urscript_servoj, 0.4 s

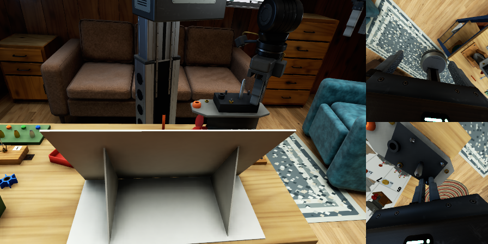R joints 101 12 -113 82 -71 13 142, 577 -128 210, 0 0 -100, -32 95 0, 11. L joints 123 22 -129 78 -71 35 141, 608 280 369, 0 0 -100, 0 -100 0, 110. Torso joints 814. Base. Camera 899 -651 484, -64 55 -54, 60 79 8
servoj([1.7587, 0.2138, -1.9738, 1.4390, -1.2343, 0.2301, 2.4766]) # right
rq_move(230) # right
servoj([2.1479, 0.3862, -2.2598, 1.3605, -1.2476, 0.6095, 2.4584]) # left
rq_move(0) # left
set_torso([0.814])
set_base([0.000, 0.000, 0.0000])

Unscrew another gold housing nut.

servoj([1.7719, 0.2094, -1.9961, 1.4453, -1.2151, 0.2417, 2.3063]) # right
rq_move(254) # right
servoj([2.1475, 0.3870, -2.2594, 1.3617, -1.2473, 0.6087, 2.4590]) # left
set_base([0.000, 0.000, 0.0001])
